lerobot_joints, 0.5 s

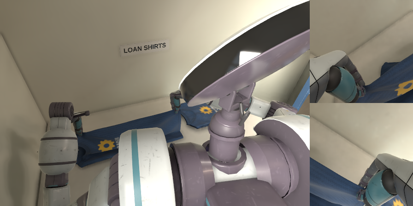R joints 74 37 -68 112 44 -83 55, 666 -43 203, -10 -2 -99, 97 21 -10, 0, tips 22 50 152, 26 70 154, 5 68 153. L joints 18 38 20 118 37 -99 12, 545 515 203, -11 -2 -99, -97 -20 12, 0, tips 20 -53 151, 25 -72 154, 5 -67 153. Torso joints 538. Base. Camera -206 192 959, 78 -9 -62, -12 -99 -1
{"right_j1.pos": 73.9, "right_j2.pos": 37.2, "right_j3.pos": -67.6, "right_j4.pos": 111.7, "right_j5.pos": 43.9, "right_j6.pos": -83.0, "right_j7.pos": 54.9, "right_grip.pos": 0, "right_thumb_x.pos": 21.6, "right_thumb_y.pos": 50.2, "right_thumb_z.pos": 151.9, "right_index_x.pos": 26.4, "right_index_y.pos": 69.6, "right_index_z.pos": 154.1, "right_middle_x.pos": 4.9, "right_middle_y.pos": 67.7, "right_middle_z.pos": 153.4, "left_j1.pos": 18.0, "left_j2.pos": 38.0, "left_j3.pos": 20.3, "left_j4.pos": 118.2, "left_j5.pos": 36.7, "left_j6.pos": -98.7, "left_j7.pos": 12.0, "left_grip.pos": 0, "left_thumb_x.pos": 20.0, "left_thumb_y.pos": -53.3, "left_thumb_z.pos": 151.3, "left_index_x.pos": 25.2, "left_index_y.pos": -71.5, "left_index_z.pos": 154.0, "left_middle_x.pos": 5.2, "left_middle_y.pos": -67.0, "left_middle_z.pos": 153.4, "t1.pos": 537.6, "forward.pos": 0.0, "left.pos": 0.0, "turn_left.pos": 0.0}

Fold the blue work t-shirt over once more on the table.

{"right_j1.pos": 73.6, "right_j2.pos": 33.4, "right_j3.pos": -68.8, "right_j4.pos": 102.1, "right_j5.pos": 45.3, "right_j6.pos": -80.2, "right_j7.pos": 50.7, "right_grip.pos": 0, "right_thumb_x.pos": 26.3, "right_thumb_y.pos": 82.8, "right_thumb_z.pos": 135.9, "right_index_x.pos": 28.8, "right_index_y.pos": 45.9, "right_index_z.pos": 143.8, "right_middle_x.pos": 6.2, "right_middle_y.pos": 57.9, "right_middle_z.pos": 148.3, "left_j1.pos": 21.9, "left_j2.pos": 37.9, "left_j3.pos": 14.8, "left_j4.pos": 109.5, "left_j5.pos": 35.1, "left_j6.pos": -96.0, "left_j7.pos": 10.7, "left_grip.pos": 0, "left_thumb_x.pos": 25.9, "left_thumb_y.pos": -84.4, "left_thumb_z.pos": 136.0, "left_index_x.pos": 28.7, "left_index_y.pos": -47.3, "left_index_z.pos": 143.3, "left_middle_x.pos": 6.9, "left_middle_y.pos": -57.5, "left_middle_z.pos": 149.0, "t1.pos": 537.4, "forward.pos": -0.2, "left.pos": 0.0, "turn_left.pos": 0.0}
